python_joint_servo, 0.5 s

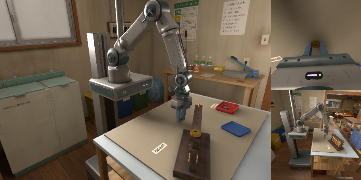R joints -3 46 2 115 -5 19 21, 509 40 42, 0 0 -100, 20 98 0, 27. Torso joints 598. Base. Camera 901 -669 489, -68 66 -33, 70 71 -4
arm.servo_j([-0.054, 0.806, 0.039, 2.002, -0.079, 0.336, 0.362])
arm.gripper.move(0.027)
torso.move(0.598)
base.move(0.000, 0.000, 0.000)

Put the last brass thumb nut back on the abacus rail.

arm.servo_j([0.173, 0.683, 0.292, 1.970, -0.360, 0.540, -0.298])
arm.gripper.move(0.011)
